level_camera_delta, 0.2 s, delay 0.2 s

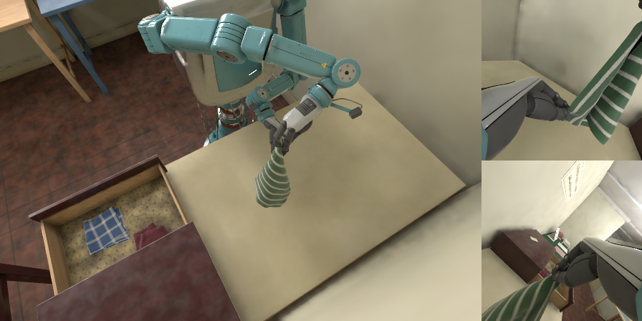R 92 604 359, -35 91 -25, -73 -43 -53, 0, tips 14 40 124, 23 44 124, 4 50 125. L 96 824 447, -20 45 -87, -97 0 23, 0, tips 15 -42 126, 23 -50 126, 3 -50 126. Base. Camera 1005, -3 89 46, 100 3 0

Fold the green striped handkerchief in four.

R500500500t503516494i497492497m501495497 Lt502478492i497514494m501506497 B500500500
